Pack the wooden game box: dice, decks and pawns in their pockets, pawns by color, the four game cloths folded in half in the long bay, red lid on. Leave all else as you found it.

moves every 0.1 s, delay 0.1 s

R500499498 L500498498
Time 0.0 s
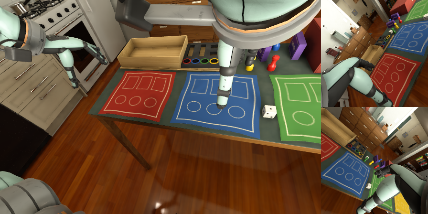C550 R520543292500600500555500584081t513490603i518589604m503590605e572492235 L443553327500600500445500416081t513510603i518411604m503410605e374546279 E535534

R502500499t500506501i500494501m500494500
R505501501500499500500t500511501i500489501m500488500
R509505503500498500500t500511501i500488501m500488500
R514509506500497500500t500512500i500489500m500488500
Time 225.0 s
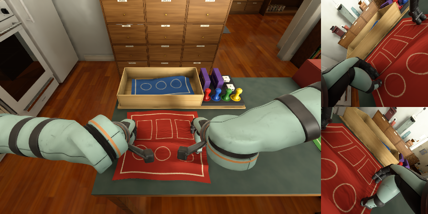C548 R527600304500600501500499600053t513504604i518570605m503569605e592518280 L480600303500600501500501400007t514467602i518450604m504445604e405562282 E500528

R500501499t500507500 L500501499t499504501i500498500m500500501
Rt500508500 L500502499t499508502i500495501m500498501
R500501499t500509501 L500502499t499510502i500493501m500497501
R500502500t500509501m500500501 L500503499t499509502m500496501
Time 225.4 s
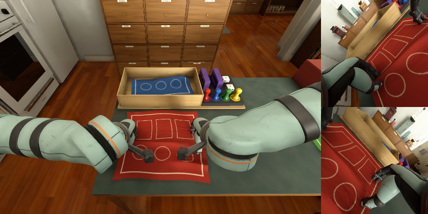C548 R527600305500600501500499600051t513505604i518568605m504570605e592518280 L480600303500600501500501400012t513471603i518447604m504446604e405563282 E500528

Rt499509500 Lt499509501i500495501
Rt500510500 Lt499510502m500495502
Rt500510499m500498500 L500503500t499511502i500495502
R500502501t500510499 Lt499512502i500494502m500495502
Rt500511499m500497500 Lt499512502m499494502
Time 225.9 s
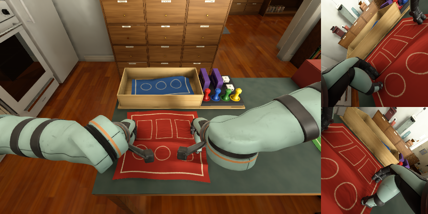C548 R527600305500600501500499600049t513507605i518568605m503570605e592519281 L480600304500600501500501400016t513473603i518446604m504445604e405563283 E500528

Lt499512502i500493502
R500501500 Lt499512502i500492502m499494502
Rm500497500 L500503499t499512502i501492501m500494502
L500503499t499512502i501491501
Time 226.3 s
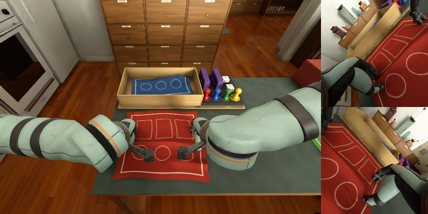C548 R527600305500600501500499600043t513513604i518568605m503570605e592518281 L480600304500600501500501400019t513477604i517446605m503443605e405563283 E500528

R500502500t500505500 Lt499512501
Rt500504500m500496500 L500503499
R500501500t500503500i500498500 L500502499t500506501i500499500m500498501
Rt501504500m500498500 Lt500496499i500504499m500501499
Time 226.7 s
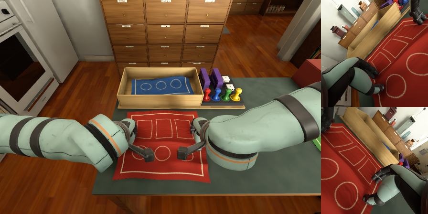C548 R527600305500600501500499600043t512513604i518568605m503569605e592518280 L480600304500600501500501400026t512479604i518440606m503442605e405563283 E500528

Rt501509499i500495499m500497499 Lt501488498i500508498m500504499
Rt501512498i500493499m500496499 Lt502482495i499512497m500506498
Rt501514498i500493499m500495499 Lt502478493i499512496m500507498
Rt502521495i500490498m500494499 L500502500t502481493i499510497m500506498
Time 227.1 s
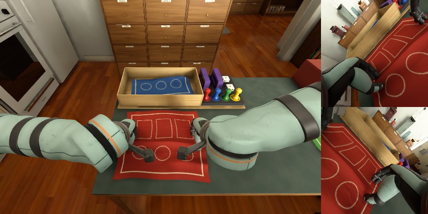C548 R527600305500600501500499600036t512516604i518562605m503566605e592518280 L480600304500600501500501400009t513469602i517450603m503446604e405563283 E500528

R500502500t502517497i500493499 L500501499t501493498i500504499m500504500
Rt501509499i500497500m500496500 L500501498t500499500i500501500m500501500
Rt500499501i500501501 L500502498t500502501i500500501m500500501
Rt499495502 Lt499503502i500499501
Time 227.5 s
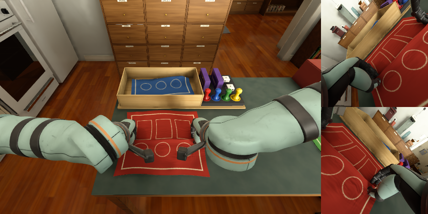C548 R527600305500600501500499600015t514531602i518555604m503563604e591518280 L480601303500600501500501400001t514464601i517452603m503448603e405563282 E500528

R501501499t499495502i500502501 Lt499505502i500498501
R501502499t499496502m500497501 Lm500500501
Rt499496501i500502501 L500503498t499505501i501497501
Lt499505502
Rm500497500 Lt499505502
Rt499495501i500502500m500498500 Lt499506502i500496502m500499502
Rt499492501i500505500m500499500 L500502498t499508502i500495502m500498502
